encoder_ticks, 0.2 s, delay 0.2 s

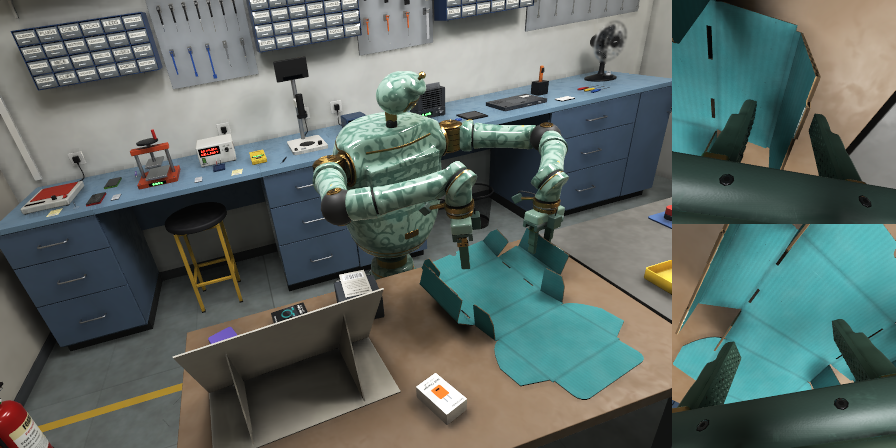R joints 103 27 -83 88 134 -114 48, 526 -99 180, 1 11 -99, -77 63 6, 88. L joints 98 41 -96 95 122 -99 84, 516 200 77, 0 -5 -100, -1 100 -5, 51. Torso joints 314. Base. Camera 1214 -732 785, -82 34 -47, 45 88 -14
3215,2355,1101,3046,3567,754,2597,88,3167,2517,960,3132,3433,927,3009,51,314,0,0,2048

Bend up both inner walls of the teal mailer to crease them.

3068,2268,1189,3001,3439,726,2217,91,3167,2512,956,3130,3427,925,3014,51,314,0,0,2048
